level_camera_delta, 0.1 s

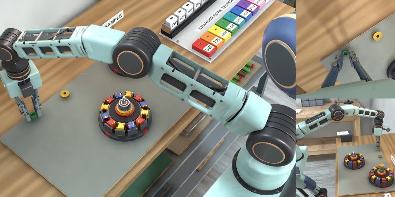R -350 1063 821, -1 100 0, 85 0 52, 21. Base. Camera 1106, 0 77 64, 100 0 0

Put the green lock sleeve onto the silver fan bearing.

R519473499500500500479 B500500500
